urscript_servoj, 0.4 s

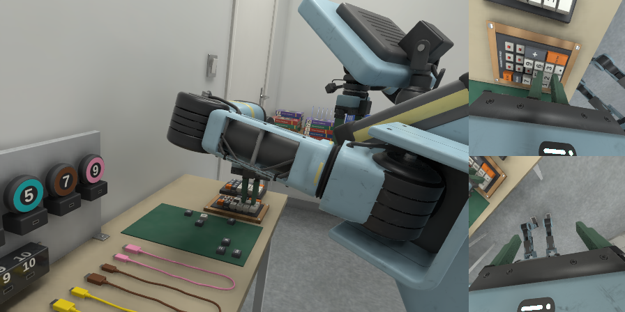R joints 152 43 -81 129 -55 98 -90, 331 -156 233, 0 0 -100, 0 -100 0, 110. L joints 132 19 -101 99 -83 81 13, 491 44 40, 0 0 -100, -91 -42 0, 17. Torso joints 319. Base. Camera -35 717 398, 64 -72 -27, -73 -68 10
servoj([2.6579, 0.7521, -1.4189, 2.2490, -0.9575, 1.7068, -1.5715]) # right
rq_move(0) # right
servoj([2.3035, 0.3390, -1.7682, 1.7311, -1.4485, 1.4078, 0.2350]) # left
rq_move(216) # left
set_torso([0.319])
set_base([0.000, 0.000, 0.0000])

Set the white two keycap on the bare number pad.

rq_move(181) # left
